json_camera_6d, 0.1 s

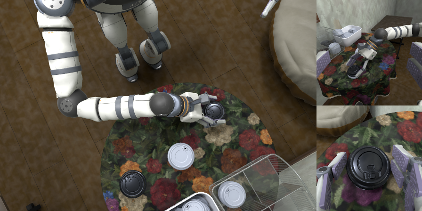R 190 17 934, 78 9 62, 14 94 -31, 75. L 206 -256 711, -48 88 6, -86 -48 15, 120. Camera 1663, -1 -19 -98
{"right": {"position": [0.190, 0.017, 0.934], "rotation": [0.607, -0.329, -0.724, 0.139, 0.940, -0.310], "gripper": 0.075}, "left": {"position": [0.206, -0.256, 0.711], "rotation": [-0.159, -0.018, -0.987, -0.863, -0.483, 0.148], "gripper": 0.120}}

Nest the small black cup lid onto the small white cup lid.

{"right": {"position": [0.190, 0.018, 0.942], "rotation": [0.605, -0.330, -0.725, 0.137, 0.940, -0.313], "gripper": 0.074}, "left": {"position": [0.206, -0.256, 0.711], "rotation": [-0.159, -0.019, -0.987, -0.863, -0.483, 0.148], "gripper": 0.120}}
